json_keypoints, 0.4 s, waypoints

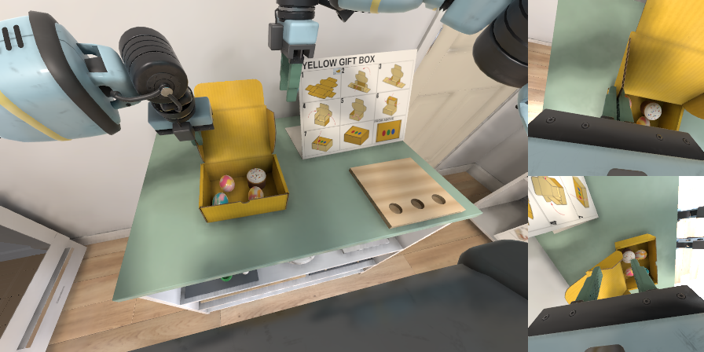R 593 -152 267, -5 3 -100, -100 4 5, 51. L 594 74 164, 39 -1 -92, -2 -100 0, 2. Base. Head -12 50. Camera 207 -16 452, 63 -13 -77, -21 -98 0
{"right": {"points": [599.5, -155.1, 387.1, 628.8, -153.5, 265.4, 557.6, -150.7, 269.2]}, "left": {"points": [547.0, 74.8, 273.9, 593.9, 62.7, 163.6, 594.4, 84.6, 163.5]}, "base": [0.0, 0.0, 0.000], "head": [-0.209, 0.872]}

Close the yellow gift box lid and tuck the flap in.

{"right": {"points": [600.1, -155.3, 386.8, 629.5, -153.7, 265.1, 558.3, -150.9, 268.9]}, "left": {"points": [479.4, 74.7, 245.1, 563.3, 62.5, 159.6, 563.9, 82.9, 159.6]}, "head": [-0.212, 0.871]}
